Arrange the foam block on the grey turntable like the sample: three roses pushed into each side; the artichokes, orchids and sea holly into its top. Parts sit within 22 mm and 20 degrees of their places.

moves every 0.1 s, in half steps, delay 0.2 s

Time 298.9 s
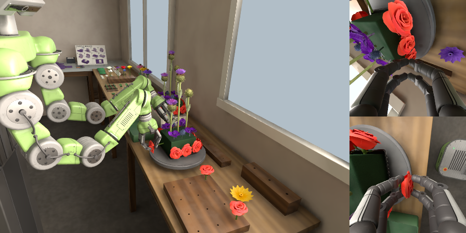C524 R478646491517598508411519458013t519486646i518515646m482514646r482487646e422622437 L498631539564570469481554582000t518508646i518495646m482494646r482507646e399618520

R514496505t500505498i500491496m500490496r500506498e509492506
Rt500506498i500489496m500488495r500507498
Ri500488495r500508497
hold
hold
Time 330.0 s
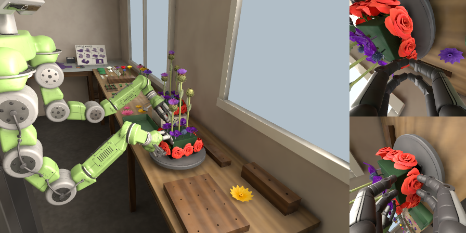C524 R493639479552558563445579473041t519470646i518527646m482525646r482470646e402643408 L495631540563569463482559579000t518508646i518495646m482493646r482506646e397616522

R538474403507490540500 L399496524479522485500
R536468390517494534500 L391492517493518480500
R527466394519498523500 L399484507507504490500
R516470409519500513500 L416478499514492502500
R509478434514502505500 L436478497513486508500
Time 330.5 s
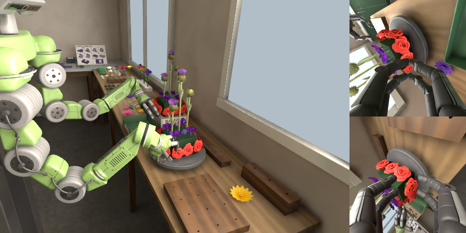C524 R499633457529565570426562473044t519470646i518530646m482529646r482470646e419636403 L471629546562555444500572569000t518508646i518495646m482493646r482506646e383618523

R507488455508502501500 L456484497509486509500
R503494480503500500500 L478494501
hold
hold
hold
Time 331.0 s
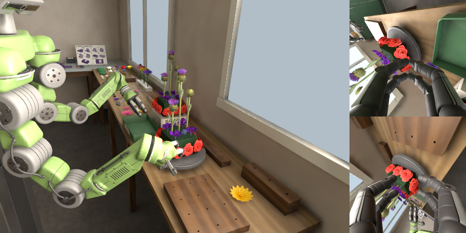C524 R502629444527560575424561479044t519470646i518530646m482529646r482470646e420634399 L459626546564562455489566575000t518508646i518495646m482493646r482506646e377618517

L498496497502500499500
R498498497
hold
R497500500
R497500500
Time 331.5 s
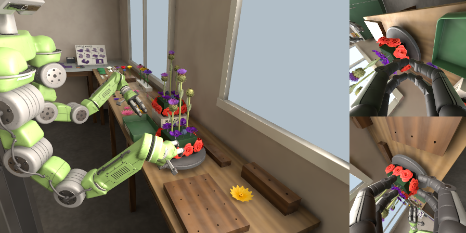C524 R502629444527560575424561479044t519470646i518530646m482529646r482470646e421634399 L459626546564562455490565575000t518508646i518495646m482493646r482506646e377618517

L497500500
hold
hold
Lt500501499i500499499m500499499r500500499
Lt500512501i500486501m500488501r500512501
Lt500521501i500475501m500479501r500521501
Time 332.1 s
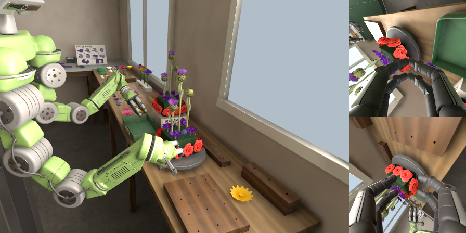C524 R501629444527560575424561479044t519470646i518530646m482529646r482470646e420634399 L459626546564562455490565575000t518509646i518495646m482493646r482506646e377618517

Lt500520501i500475501m500478501r500522501
Lm500485500
Li500493500
hold
hold
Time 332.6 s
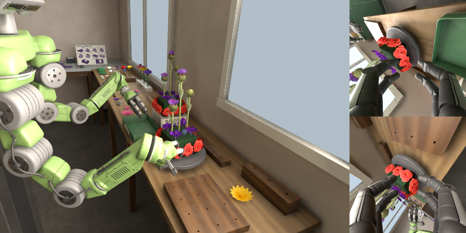C524 R501629444527560575424561479044t519470646i518530646m482529646r482470646e420634399 L459626546564562455490565575045t518531647i518470647m482471647r482529647e377618517

Lt500499500
Li500501500
hold
hold
hold
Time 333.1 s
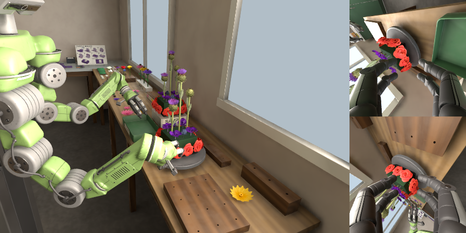C524 R501629444527560575424561479044t519470646i518530646m482529646r482470646e420634399 L459626546564562455490565575045t518530647i518469647m482470647r482530647e377618517

hold
hold
hold
hold
hold
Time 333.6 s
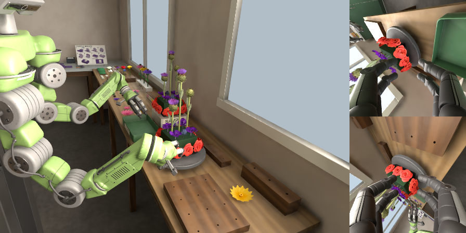C524 R501629444527560575424561479044t519470646i518530646m482529646r482470646e420634399 L459626546564562455490565575044t518530647i518470647m482470647r482530647e377618517

done
